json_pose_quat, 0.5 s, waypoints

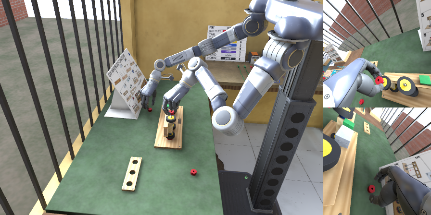R 603 -130 37, 1 3 -100, 50 87 3, 45, tips 15 17 125, 24 77 125, 7 77 125, -10 40 66, -21 39 60. L 465 117 170, 2 2 -100, -83 -56 -2, 19, tips 15 -27 125, 24 -60 126, 6 -62 125, -10 -42 56, -22 -42 51. Base. Camera 423 1048 776, 8 -84 -53, -99 -10 1
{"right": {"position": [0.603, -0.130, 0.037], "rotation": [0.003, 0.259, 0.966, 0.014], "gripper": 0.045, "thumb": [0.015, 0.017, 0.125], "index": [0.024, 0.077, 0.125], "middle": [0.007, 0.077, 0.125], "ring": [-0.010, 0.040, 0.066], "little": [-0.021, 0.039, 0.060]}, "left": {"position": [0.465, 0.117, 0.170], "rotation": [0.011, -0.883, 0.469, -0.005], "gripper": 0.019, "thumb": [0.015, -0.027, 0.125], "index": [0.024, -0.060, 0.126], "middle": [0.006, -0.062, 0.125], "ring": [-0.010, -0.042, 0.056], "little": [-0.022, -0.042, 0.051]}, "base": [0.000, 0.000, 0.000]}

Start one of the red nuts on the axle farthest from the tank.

{"right": {"position": [0.602, -0.130, 0.037], "middle": [0.006, 0.077, 0.125], "ring": [-0.010, 0.040, 0.067], "little": [-0.021, 0.039, 0.059]}, "left": {"position": [0.466, 0.117, 0.155], "gripper": 0.004, "thumb": [0.017, -0.040, 0.122], "index": [0.022, -0.052, 0.123], "middle": [0.006, -0.057, 0.123], "ring": [-0.011, -0.043, 0.056]}}
